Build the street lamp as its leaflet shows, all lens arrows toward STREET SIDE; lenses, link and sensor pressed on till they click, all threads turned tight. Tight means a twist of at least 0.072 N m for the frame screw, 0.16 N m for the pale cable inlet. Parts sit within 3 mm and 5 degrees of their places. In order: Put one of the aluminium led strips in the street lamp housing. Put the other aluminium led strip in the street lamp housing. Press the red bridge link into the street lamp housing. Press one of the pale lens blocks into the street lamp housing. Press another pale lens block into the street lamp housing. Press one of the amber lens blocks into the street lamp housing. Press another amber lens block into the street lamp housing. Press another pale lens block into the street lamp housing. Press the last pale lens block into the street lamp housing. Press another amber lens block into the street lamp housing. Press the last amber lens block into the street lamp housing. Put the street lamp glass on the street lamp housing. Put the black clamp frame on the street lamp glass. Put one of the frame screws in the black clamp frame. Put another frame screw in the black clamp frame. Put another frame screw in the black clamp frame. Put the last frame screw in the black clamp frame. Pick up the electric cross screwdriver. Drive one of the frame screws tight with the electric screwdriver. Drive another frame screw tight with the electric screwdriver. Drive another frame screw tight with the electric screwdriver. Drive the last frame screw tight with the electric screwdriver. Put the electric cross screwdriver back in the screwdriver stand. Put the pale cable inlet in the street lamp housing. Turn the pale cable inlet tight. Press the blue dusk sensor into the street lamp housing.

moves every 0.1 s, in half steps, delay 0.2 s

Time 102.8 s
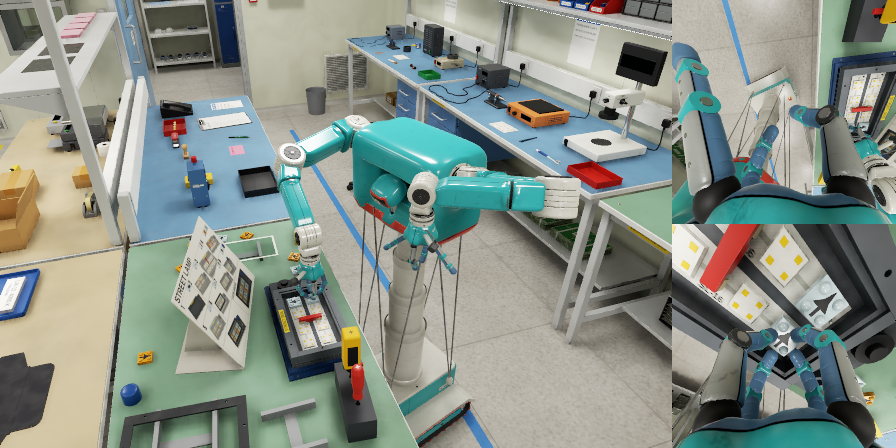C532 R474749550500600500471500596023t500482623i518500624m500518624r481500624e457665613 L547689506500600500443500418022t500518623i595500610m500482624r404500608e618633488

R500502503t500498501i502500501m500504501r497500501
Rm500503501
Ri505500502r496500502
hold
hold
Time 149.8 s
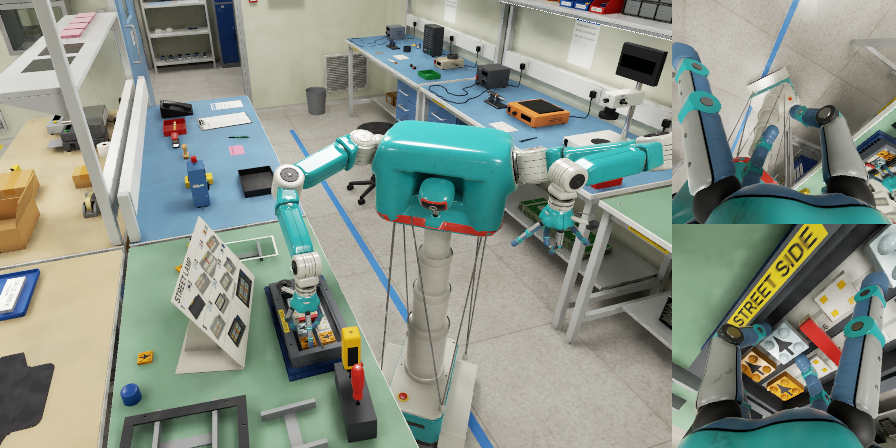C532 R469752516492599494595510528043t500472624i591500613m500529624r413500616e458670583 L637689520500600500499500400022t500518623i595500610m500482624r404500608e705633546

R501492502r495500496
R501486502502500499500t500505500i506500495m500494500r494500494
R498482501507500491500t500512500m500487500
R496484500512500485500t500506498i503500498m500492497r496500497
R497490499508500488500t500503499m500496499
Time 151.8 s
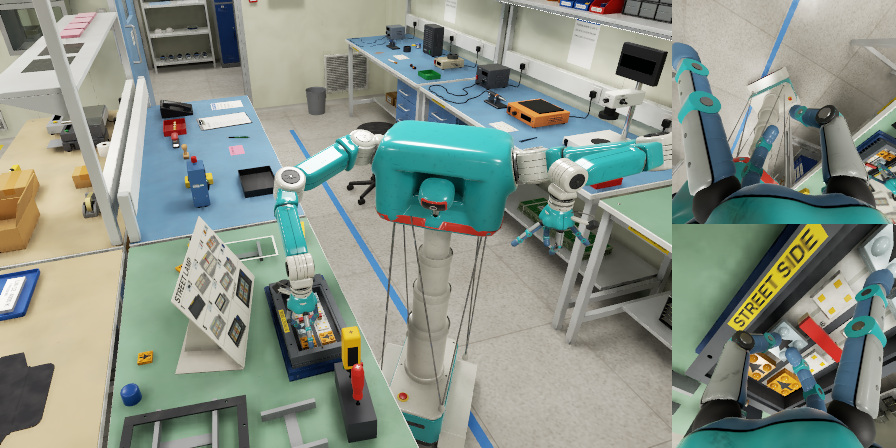C532 R469751516499600500596501528011t500487622i593500612m500511621r404500609e459671582 L637689520500600500499500400022t500518623i595500610m500482624r404500608e705633546

R501520502t500495502m500506503
Rt500494503m500507504
Rm500508504
Rt500493504m500509505
Rt500492504m500510505
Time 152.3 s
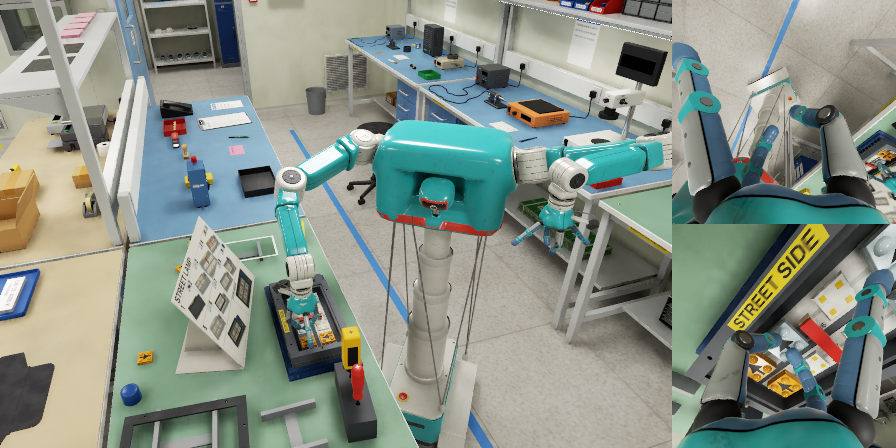C532 R469752515499600499596501528011t500487621i593500611m500512621r404500609e459672582 L638689521500600500499500400022t500518623i595500610m500482624r404500608e705633546

R499498498t500488504m500513505
R500490500t500487504m500515505
R499484503t500489503m500514504
R501474504t500501499
R502462506499498498500t500501498m500504499
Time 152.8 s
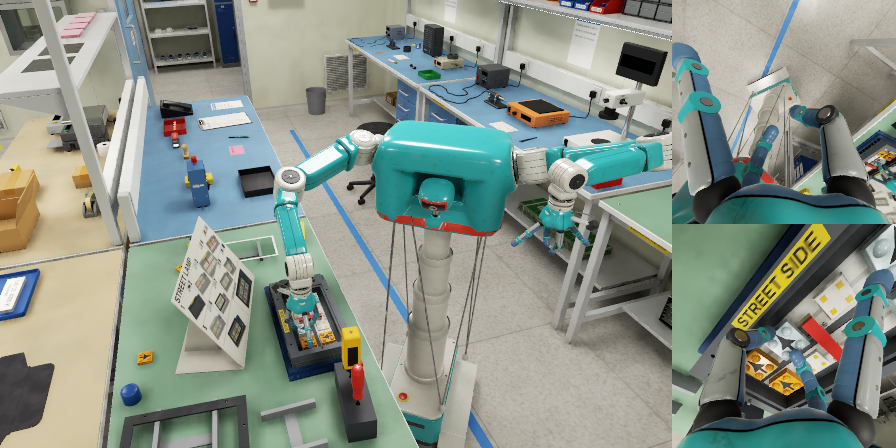C532 R469751515499600500596501528031t500477625i593500611m500521624r404500608e459671582 L637689520500600500499500400022t500518623i595500610m500482624r404500608e705633546

R500456517499490498500t500494498m500506498
R494454536502478499500m500504497
R488450566502462499500
R487452592499448498500m500501499
R486464607499440498500
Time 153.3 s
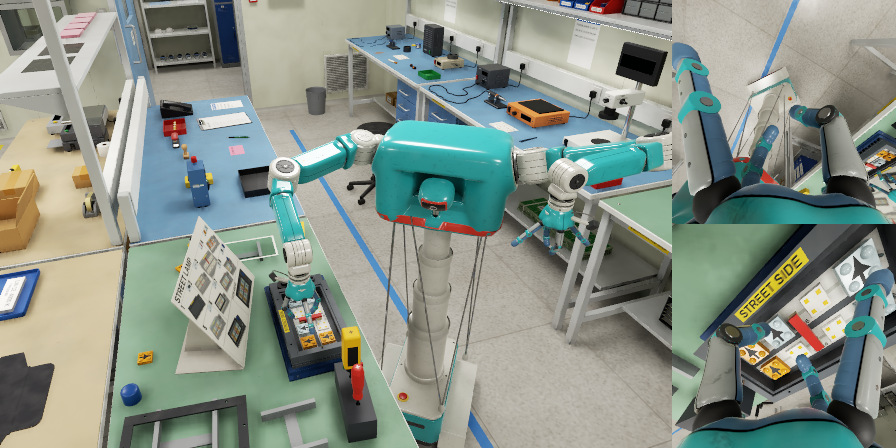C532 R468742519500600500593500536044t500472623i593500611m500530624r404500608e455665586 L637689520500600500499500400022t500518623i595500610m500482624r404500608e705633546

R486476612501438497500
R487488614502438499500
R485494614502438499500
R485496614501438497500
R485496614501440497500
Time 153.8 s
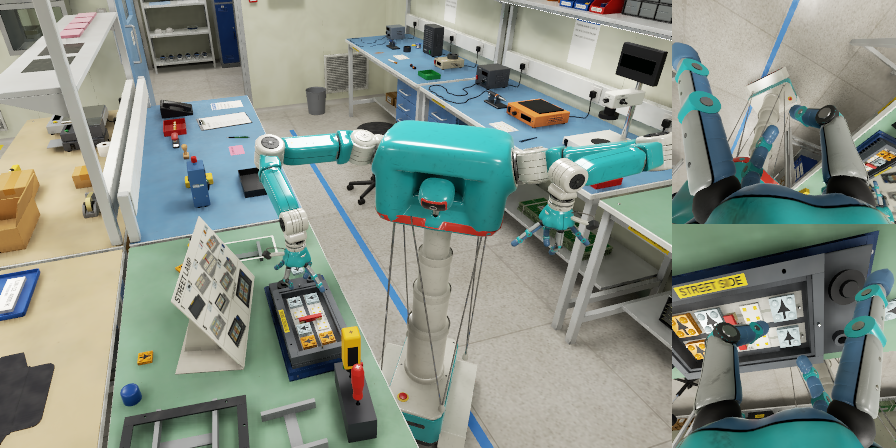C532 R464734549500600500557500582048t500469623i593500611m500531623r404500608e442656611 L637689520500600500499500400022t500518623i595500610m500482624r404500608e705633546

R485498614502440499500
R485502614502438499500
R486516612502438499500
R486532607501438497500
R487544598499438498500
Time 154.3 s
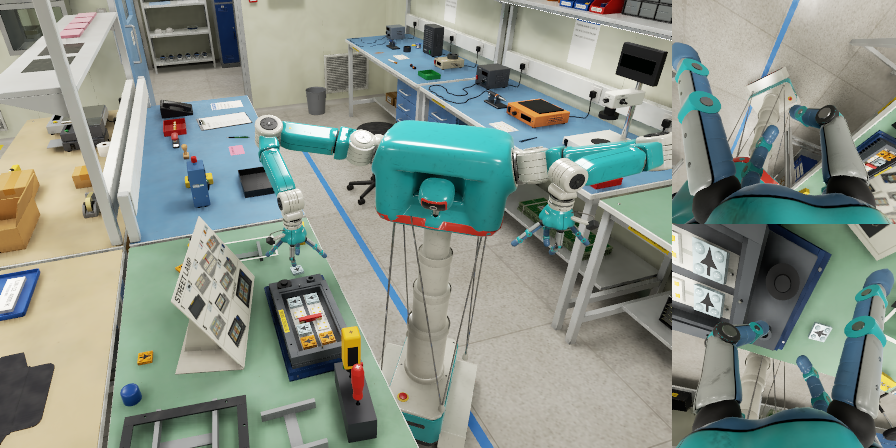C532 R460735580501600500504500600048t500469623i593500611m500531623r404500608e439650639 L637689520500600500499500400022t500518623i595500610m500482624r404500608e705633546

R488552583500444500500
R494554553500466500500
R498550524
R500530506
hold
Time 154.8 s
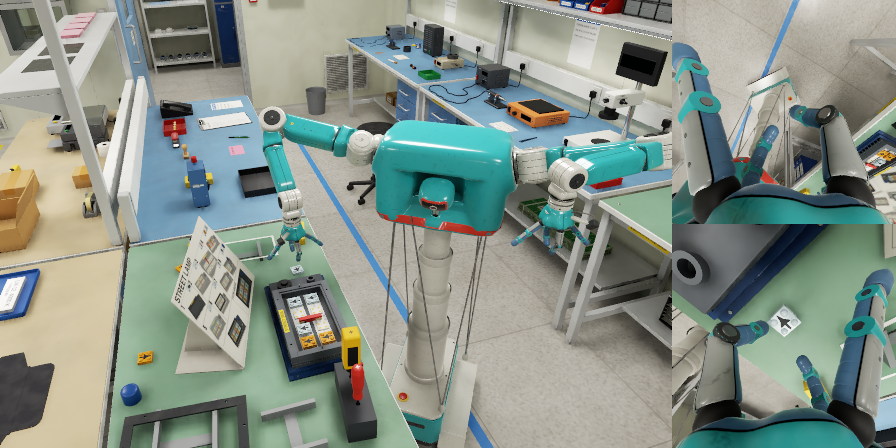C532 R457748600501600500461500592048t500469623i593500611m500531623r404500608e441648654 L638689521500600500499500400022t500518623i595500610m500482624r404500608e705633546

R500498500500500500500
hold
hold
R500498500
hold
hold
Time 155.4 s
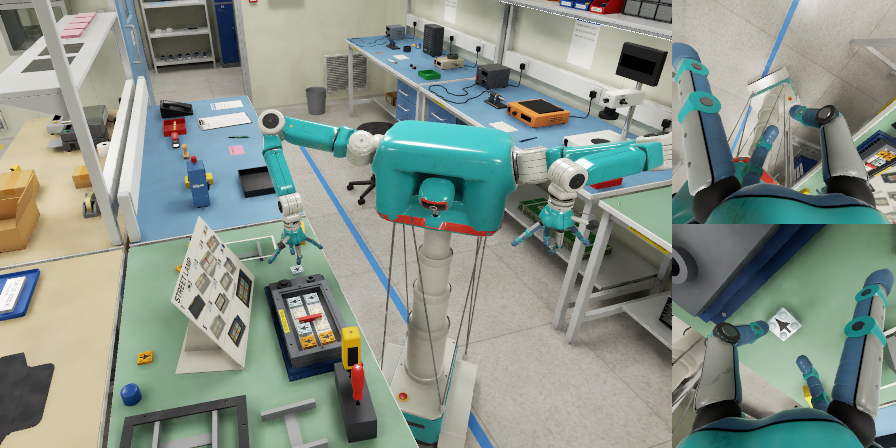C532 R457751600501600501461500592048t500469623i593500611m500531623r404500608e440650652 L637689521500600500499500400022t500518623i595500610m500482624r404500608e705633546

R500498500
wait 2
R500498500
hold
R501508502
R503526501
R503540503499500503500e492520473
R501546504
R501540502
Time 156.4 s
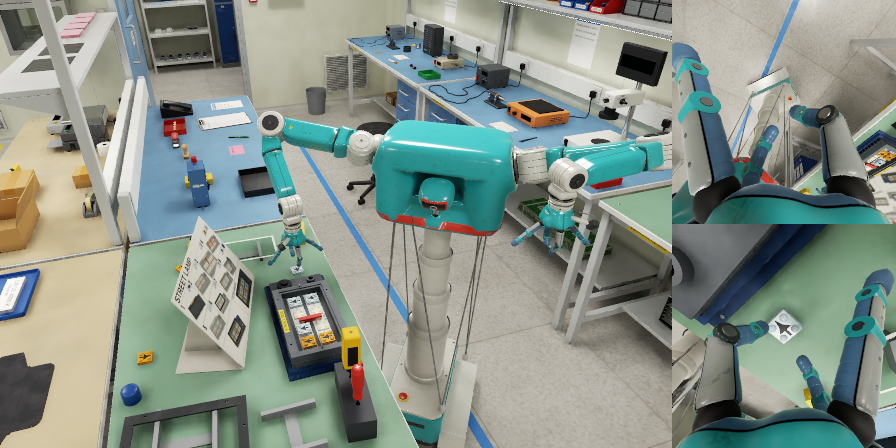C532 R457753600501600501461500592048t500469623i593500611m500531623r404500608e440652651 L638689521500600500499500400022t500518623i595500610m500482624r404500608e705633546

R501532502
R500518500
R501506502
hold
hold
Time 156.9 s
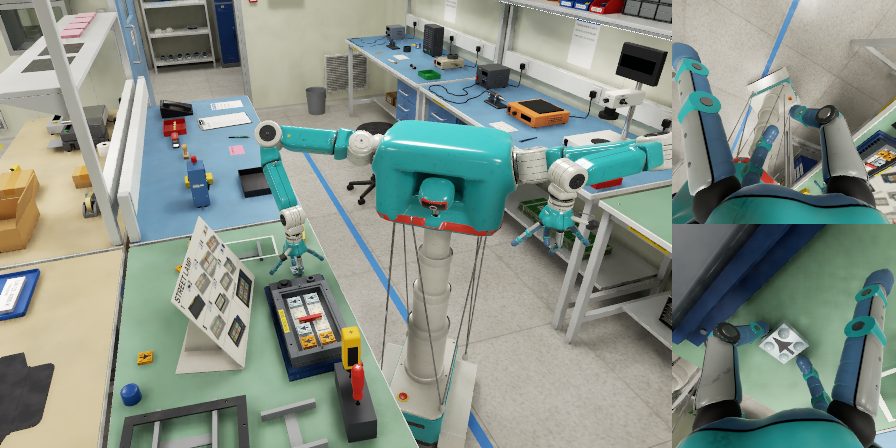C532 R457763600500600500461500592048t500469623i593500611m500531623r404500608e438657646 L637689521500600500499500400022t500518623i595500610m500482624r404500608e705633546

Rt500505500m500492500
Rm500490500
Rt500505500m500495500
Rt500505500m500495500
R500498500t500503499i503500497m500496499
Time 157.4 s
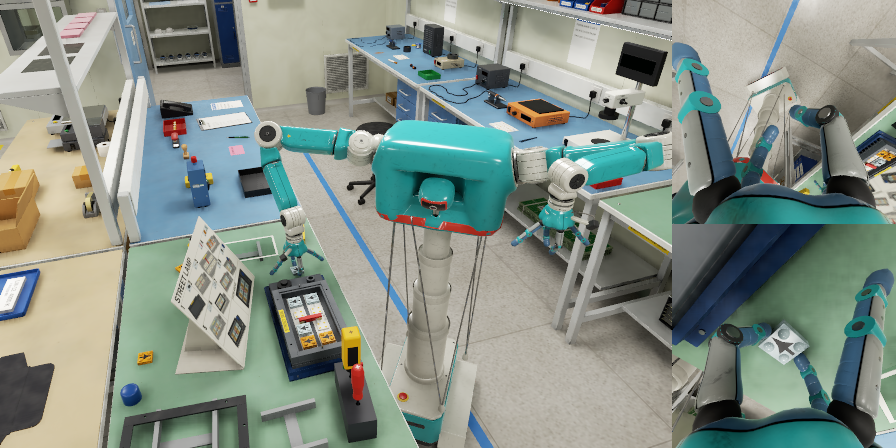C532 R457763600500600500461500592038t500473623i593500611m500525623r404500608e438657646 L637689521500600500499500400022t500518623i595500610m500482624r404500608e705633546

Rt500504499i501500499m500494498r502500502
Rt500505498i499500500m500492497r503500503
Rr504500503
Ri499500500r505500504
Rm500493498r505500504
hold
Rr504500503
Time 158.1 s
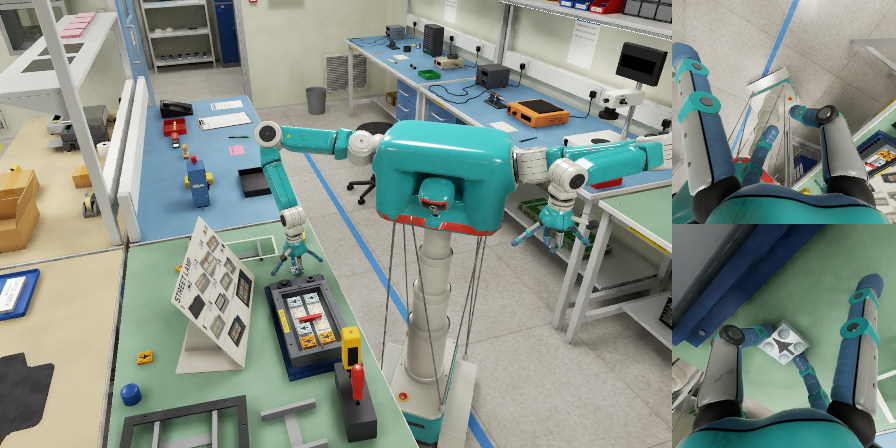C532 R457763600500600500461500592036t500474623i588500615m500524623r409500612e438657646 L637689521500600500499500400022t500518623i595500610m500482624r404500608e705633546

hold
hold
R501494502
R500488500
R500482500
R501476497500502500500
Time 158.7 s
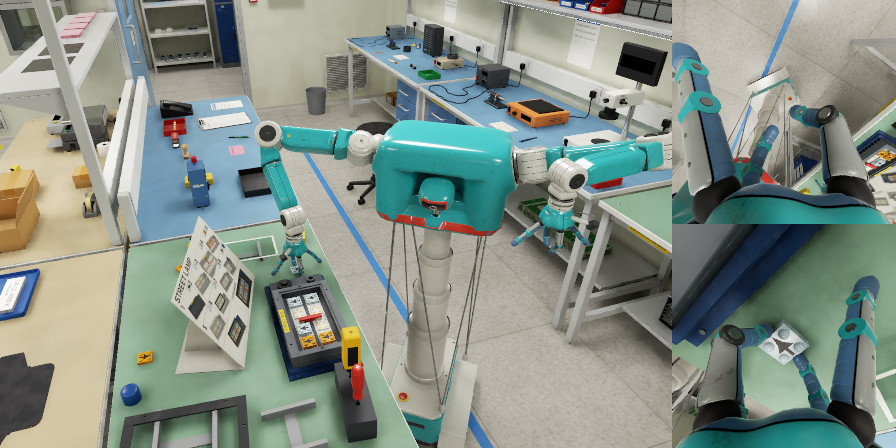C532 R457763600500600500461500592036t500474623i587500616m500524623r413500616e438657646 L637689521500600500499500400022t500518623i595500610m500482624r404500608e705633546

R505462485500510500500
R510450469500520500500
R519444442503538501500
R526442420504552500500
R527442407504558499500
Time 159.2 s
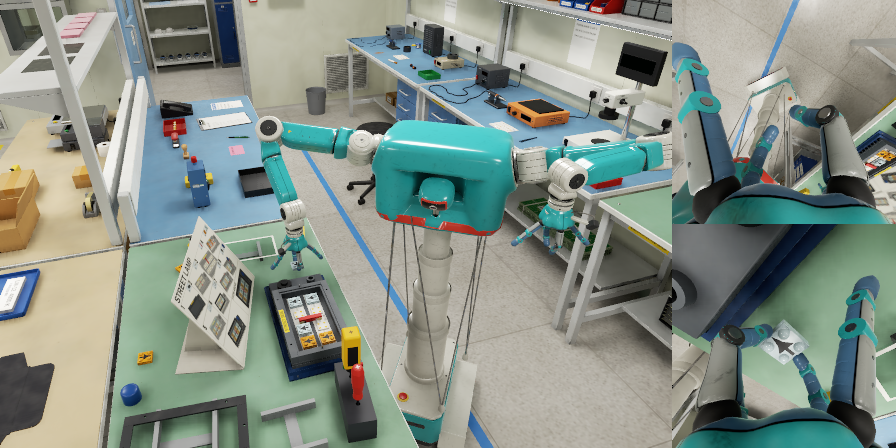C532 R459754596500600500472500596036t500474623i587500616m500524623r413500616e439653647 L637689521500600500499500400022t500518623i595500610m500482624r404500608e705633546

R529446404504560499500e498502426
R530458402504562499500e502506414
R532468396502564499500
R531480395502562499500
R531490395501560497500
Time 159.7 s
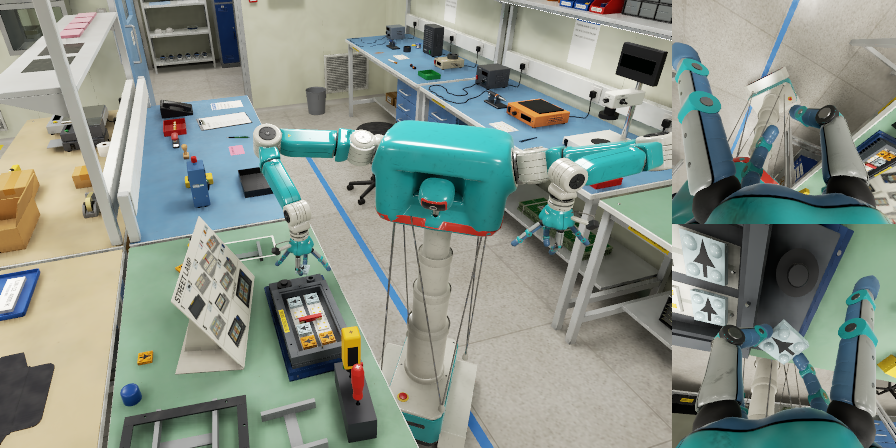C532 R466742573502600504520496598036t500474623i587500616m500524623r413500616e438654629 L637689521500600500499500400022t500518623i595500610m500482624r404500608e705633546

R533496392501560497500
R533498392501560497500
R533498392499560498500
R532500396499560498500e543514416
R530510403499560498500
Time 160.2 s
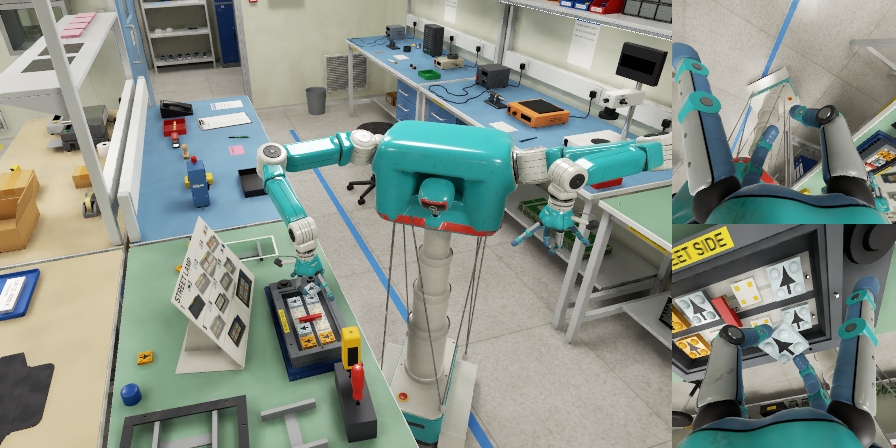C532 R475739541507600503574492567036t500474623i587500616m500524623r413500616e444661604 L637689520500600500499500400022t500518623i595500610m500482624r404500608e705633546

R526522414499554498500
R518536444499536498500
R508542476497516499500
R500528496498504501500
hold
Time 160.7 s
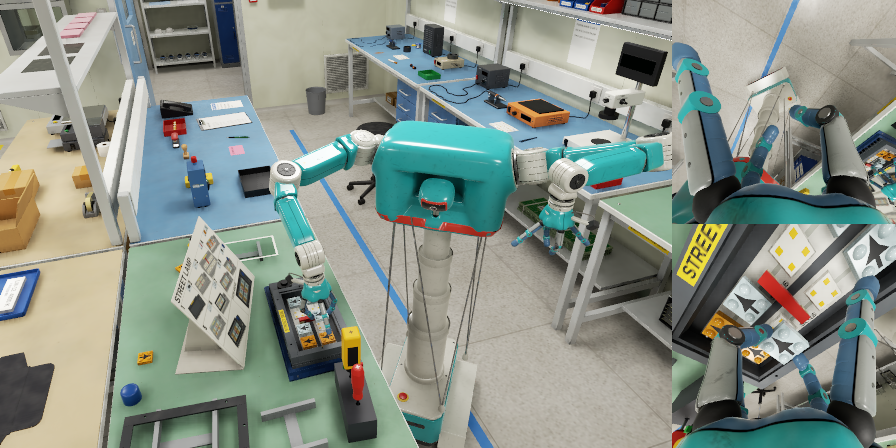C532 R482746520510599500595490529036t500474623i587500616m500524623r413500616e456667585 L637689520500600500499500400022t500518623i595500610m500482624r404500608e705633546

hold
hold
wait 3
R501496502
hold
R501496502
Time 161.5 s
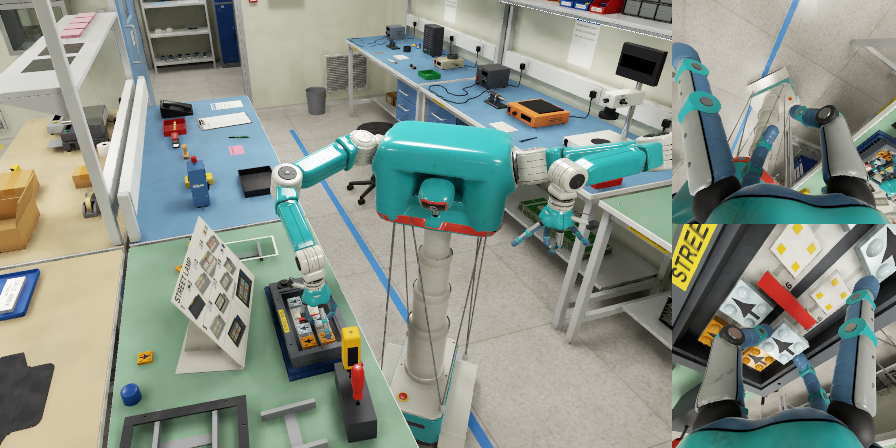C532 R482748520510600500595491529036t500474623i587500616m500524623r413500616e456670585 L637689520500600500499500400022t500518623i595500610m500482624r404500608e705633546

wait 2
R503508501
R504518500
R505520502
R503512501
R503506501
hold
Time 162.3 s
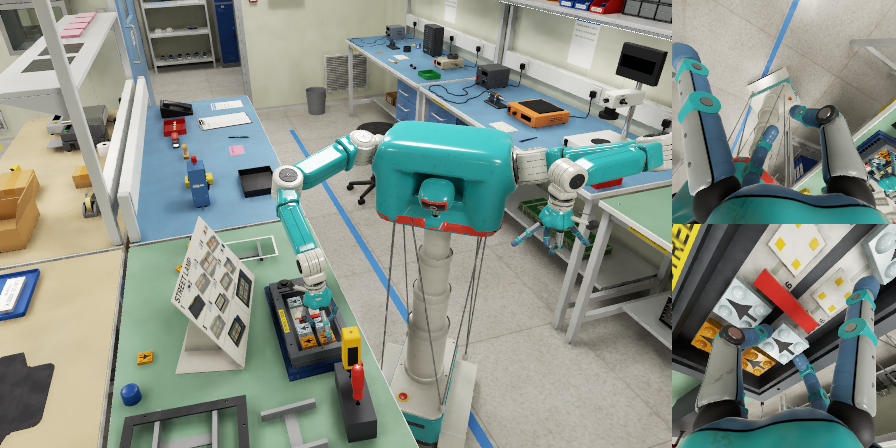C532 R483751520510600500595491529036t500474623i587500616m500524623r413500616e457671584 L637689520500600500499500400022t500518623i595500610m500482624r404500608e705633546

hold
hold
Rt500502499i502500499m500497499
Rt500501500i501500500m500500501
Rt500499500m500502500
Rt500497500m500503500
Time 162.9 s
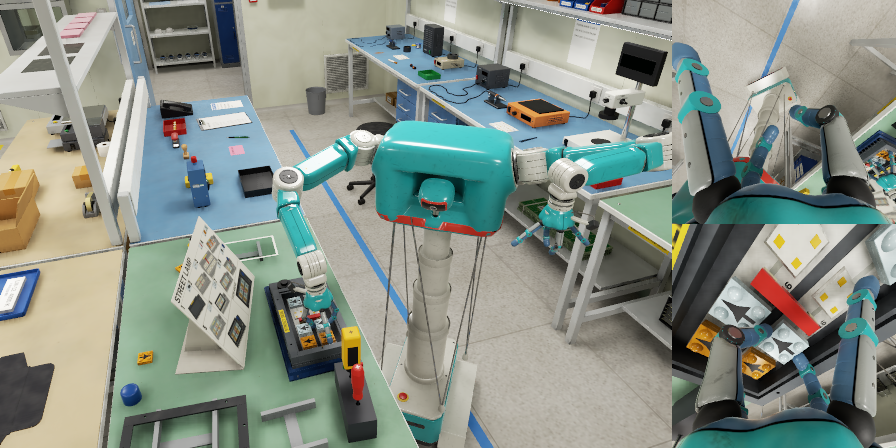C532 R483752520510599500595490529037t500474623i587500616m500524623r413500616e457672584 L637689520500600500499500400022t500518623i595500610m500482624r404500608e705633546

Rt500496500m500505500
hold
Ri501500499m500505500
Rm500506501
hold
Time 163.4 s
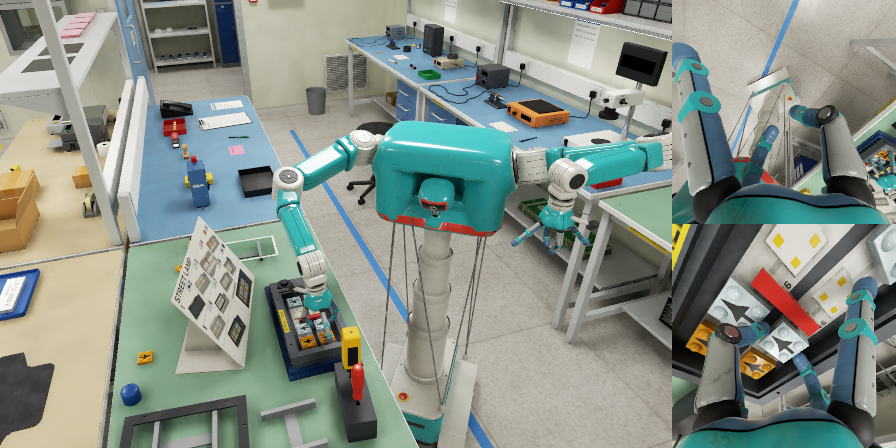C532 R483752520510599500595490529041t500470624i586500617m500525623r413500616e457672584 L637689520500600500499500400022t500518623i595500610m500482624r404500608e705633546

Rm500507501
R503494501m500508501
R501490502
R501484502500500504500t500509500i513500490m500494501r491500493
R501482504499500515500t500513500m500490501
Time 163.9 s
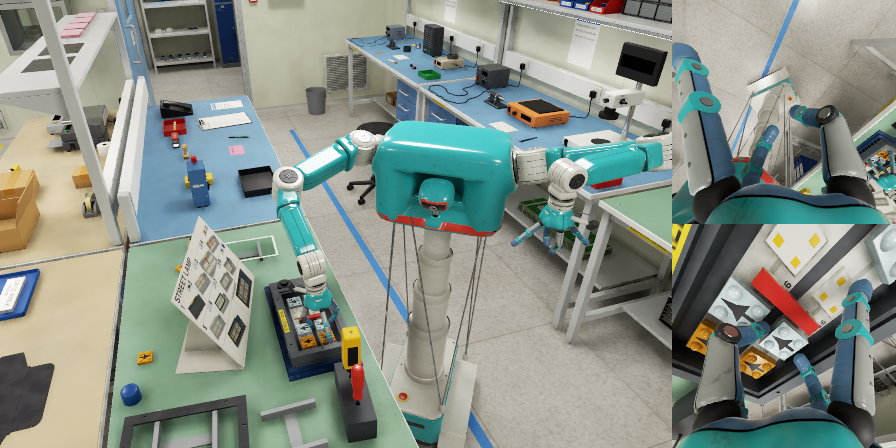C532 R483752519510599500595490529044t500470624i583500618m500527623r413500616e457672584 L637689520500600500499500400022t500518623i595500610m500482624r404500608e705633546

R501486502499500520500t500513499m500488500
Rt500505498m500494498
R501498502t500510496i500500499m500486494r502500502
Rt500503499i501500499m500495498r499500500
R501500502t500508497i499500501m500488495r503500502
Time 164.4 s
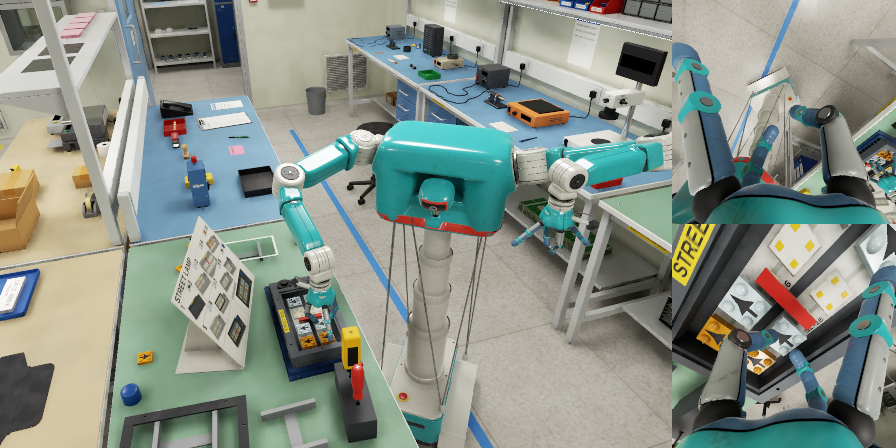C532 R483749520500600499596500529022t500482622i596500609m500518623r404500609e458669583 L638689520500600500499500400022t500518623i595500610m500482624r404500608e705633546

R501502502t500510495i495500504m500485492r504500503
Rt500499501i500500499m500501501r499500499
Rt500493504m500509505r498500498
hold
Ri502500499m500508504
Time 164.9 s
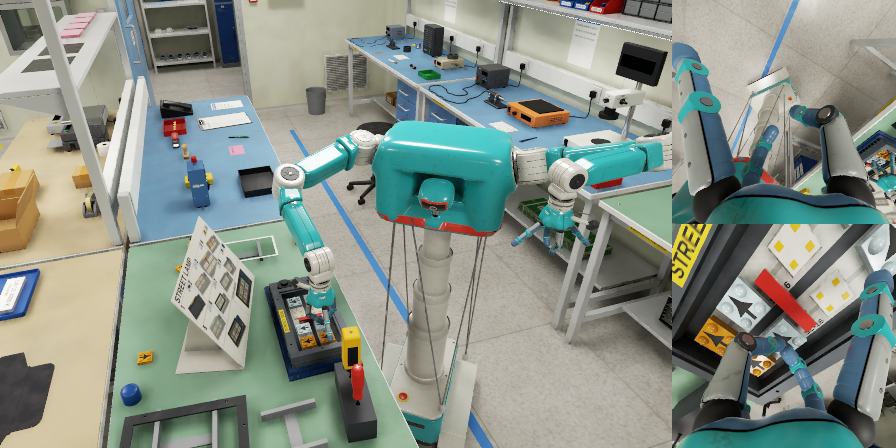C532 R483750520500600499596500529002t500491620i593500611m500506618r410500614e458669583 L637689520500600500499500400022t500518623i595500610m500482624r404500608e705633546

Ri500500501
R500502500i500500501r496500497
R500506500i500500501
R501510502
R501512502r497500497
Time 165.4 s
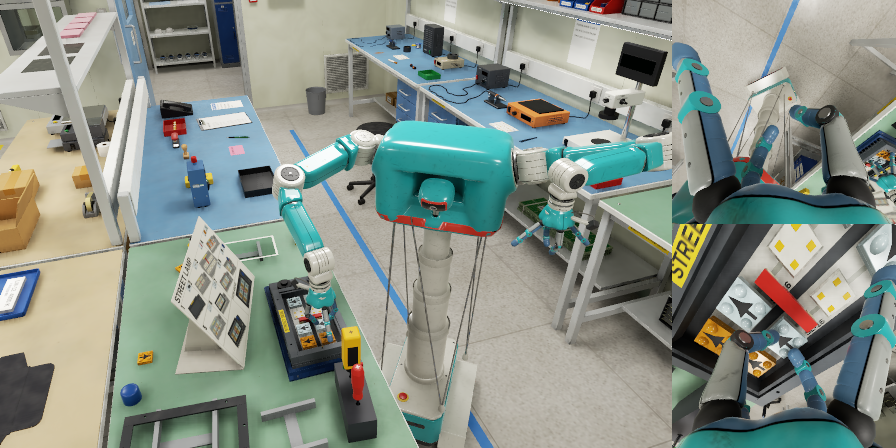C532 R483750520501600499596500529019t500484623i596500609m500516623r410500614e458669583 L637689520500600500499500400022t500518623i595500610m500482624r404500608e705633546

R501516502i501500499r497500497
R501520502r497500497
Rr498500498
R501518502
Rm500501501
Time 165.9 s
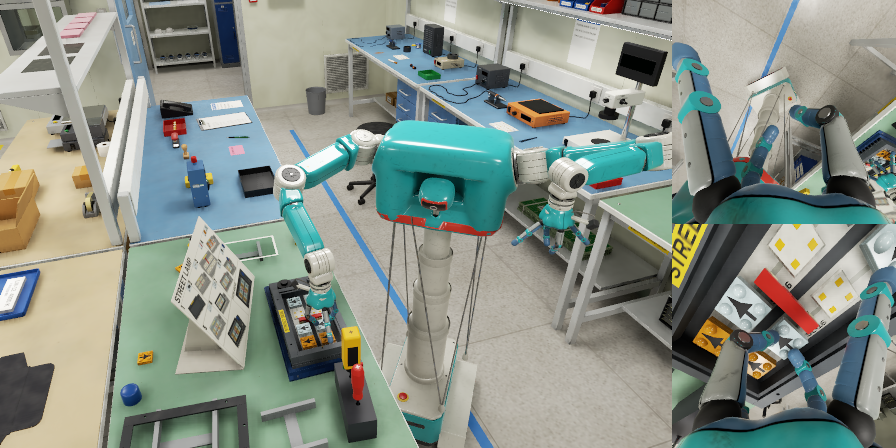C532 R483751520500600499596500529019t500484623i595500610m500516622r407500611e459670582 L638689521500600500499500400022t500518623i595500610m500482624r404500608e705633546

Rr498500498
Rr496500496
R499494498t500497501m500504502
R500486500t500496501
R500476500m500504501
R501468504500500500500t500499500m500501500
R495462510t500494499m500506499
R484462525t500489499m500511499
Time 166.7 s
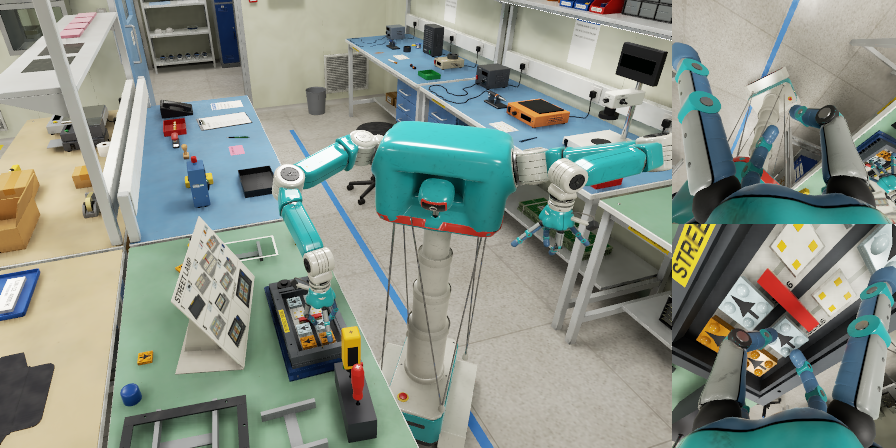C532 R483749519500600500596500529025t500481624i595500610m500519624r408500612e458669582 L637689520500600500499500400022t500518623i595500610m500482624r404500608e705633546

R469470550500502500500
R456480576
R445486593500502500500
R442488598502502499500
R444488595502502499500
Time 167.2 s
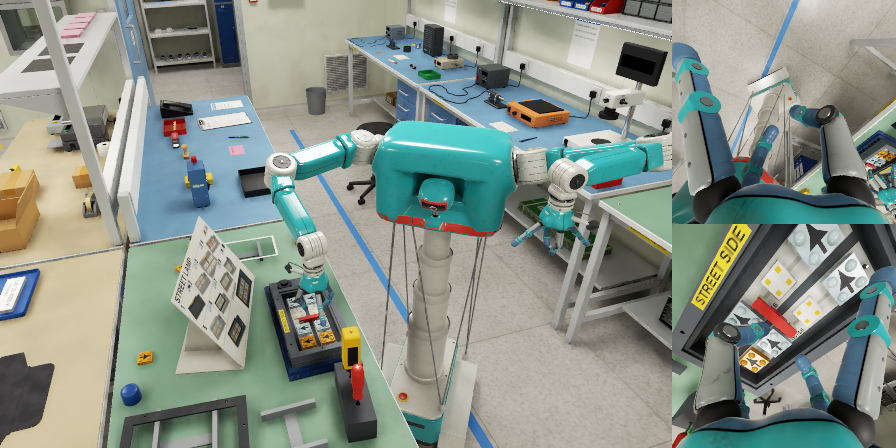C532 R477742529500600499596500528046t500470623i595500610m500529623r408500612e450662592 L637689520500600500499500400022t500518623i595500610m500482624r404500608e705633546

R444488591
R453490579500502500500
R465490562
R479494540
R491496516
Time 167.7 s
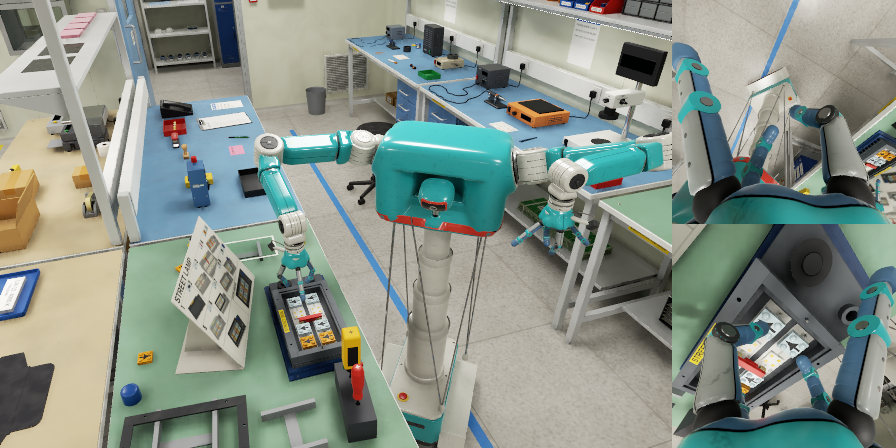C532 R462739553500600499596500526048t500469623i595500610m500531623r408500612e440656616 L637689521500600500499500400022t500518623i595500610m500482624r404500608e705633546

hold
R500498500
hold
hold
hold
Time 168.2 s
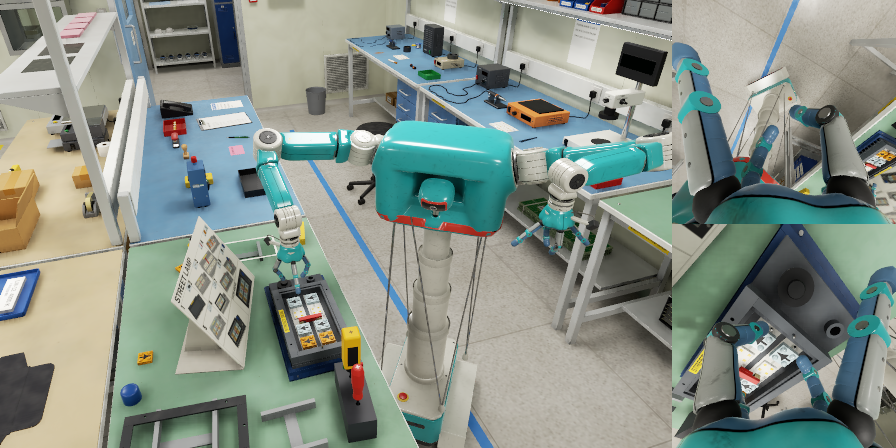C532 R459739558500600499597500526048t500469623i595500610m500531623r408500612e439655621 L637689520500600500499500400022t500518623i595500610m500482624r404500608e705633546

B505500501
B514500502
B523500503
B533500505
B542500508
B549501510
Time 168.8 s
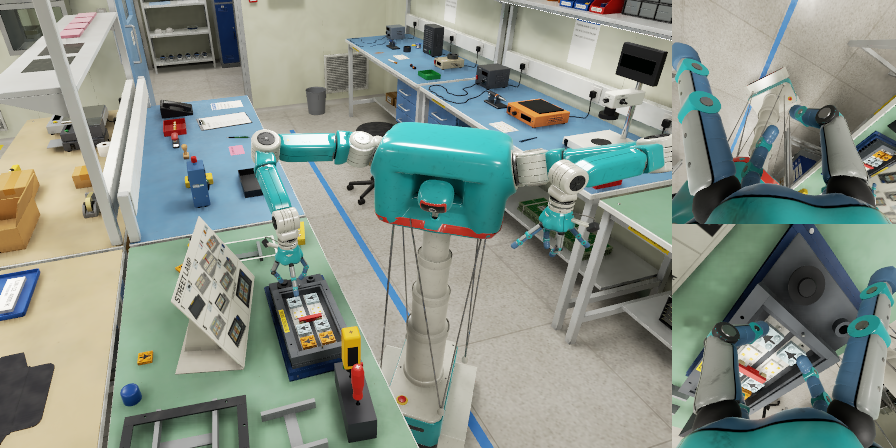C532 R457738553500600499597500526048t500469623i595500610m500531623r408500612e437655616 L636689516500600500499500400022t500518623i595500610m500482624r404500608e703633541

B556501510
B562501507
B566502507
B569502507
B570502505
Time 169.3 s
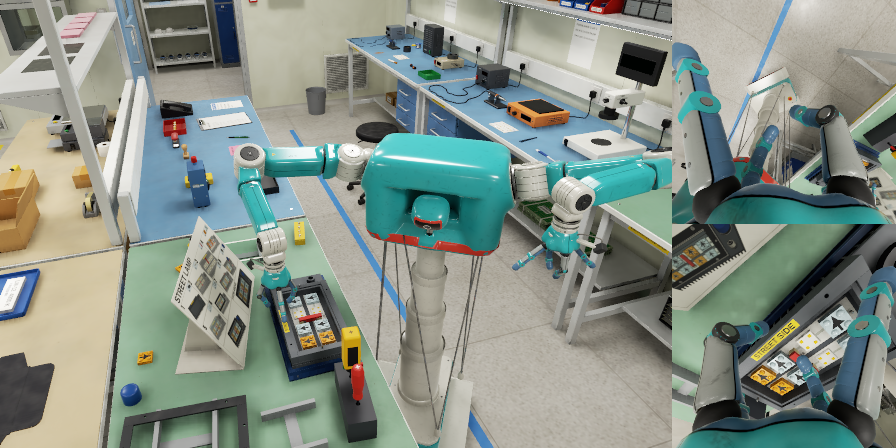C532 R451738527500600499596500529048t500469623i595500610m500531623r408500612e428655586 L630689495500600500502500400022t500518623i595500610m500482624r404500608e696633518

B570502504
B567502504
B564502503
B560502502
B553503500
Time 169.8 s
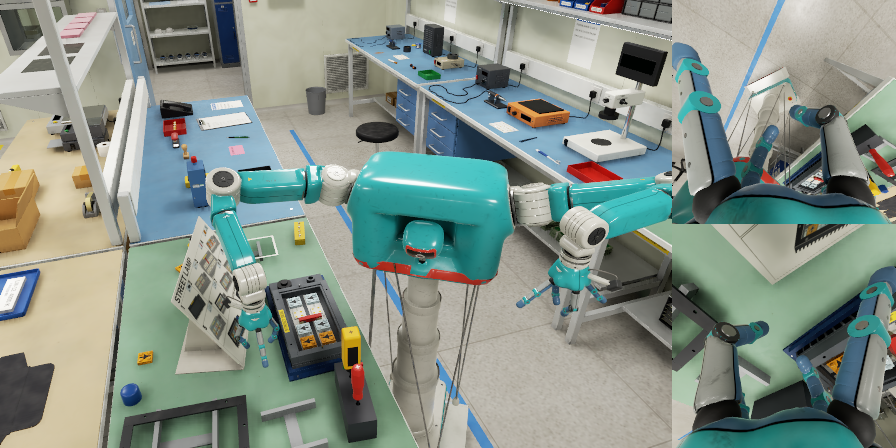C532 R440739483500600500594500533048t500469623i595500610m500531623r408500612e417655545 L621689458500600500506500400022t500518623i595500610m500482624r404500608e687633489

B545503498
B537503493
B528503488
B519503485
R501496504
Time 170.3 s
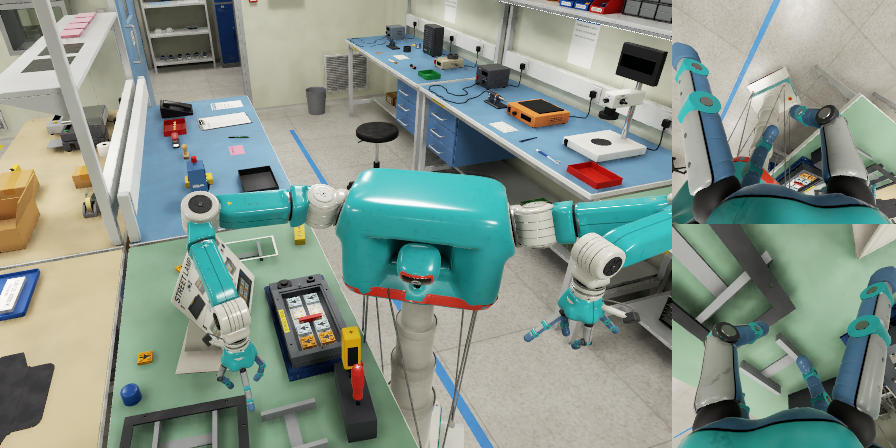C532 R436739455500600500593500537048t500469623i595500610m500531623r408500612e409655514 L618689437500600500510500401022t500518623i595500610m500482624r404500608e683633469

hold
hold
hold
hold
hold
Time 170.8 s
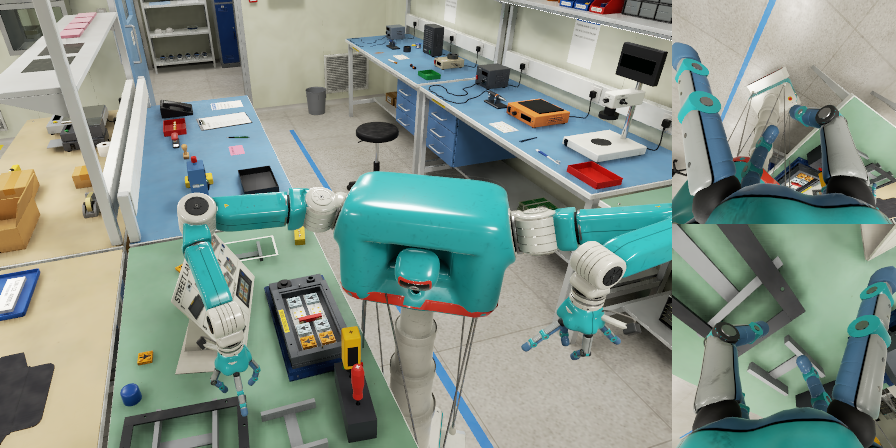C532 R433738452500600499594500534048t500469623i595500610m500531623r408500612e408655513 L615689430500600500508500400022t500518623i595500610m500482624r404500608e680633460

hold
hold
hold
hold
R488470508 B500500500
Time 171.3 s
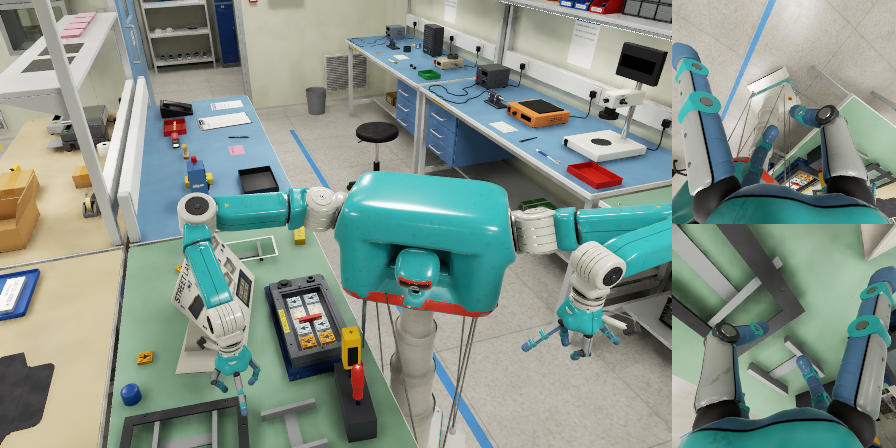C532 R433738452500600499594500534048t500469623i595500610m500531623r408500612e408655513 L615689429500600500508500400022t500518623i595500610m500482624r404500608e680633460

R469444515
R440438516500502500500
R413450514
R392470507500502500500
R384488501500502500500
